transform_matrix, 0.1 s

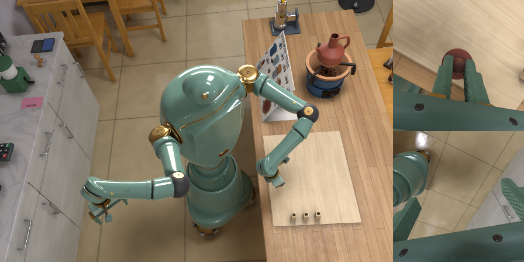R 196 -580 431, 0 0 -100, 0 -100 0, 110. L 425 108 103, 12 32 -94, 95 -31 1, 16. Base. Camera 935 -538 1821, -49 26 -84, 62 78 -12
right matrix: 1.000 0.001 -0.004 0.196 0.001 -1.000 0.000 -0.580 -0.004 0.000 -1.000 0.431; gripper: 0.110
left matrix: 0.289 0.950 0.117 0.425 0.893 -0.311 0.324 0.108 0.344 0.011 -0.939 0.103; gripper: 0.016
base: 0.000 0.000 0.000

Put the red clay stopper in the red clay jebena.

right matrix: 1.000 0.001 -0.004 0.195 0.001 -1.000 -0.001 -0.579 -0.004 0.001 -1.000 0.432
left matrix: 0.268 0.958 0.100 0.408 0.901 -0.286 0.325 0.149 0.340 0.003 -0.940 0.147; gripper: 0.000
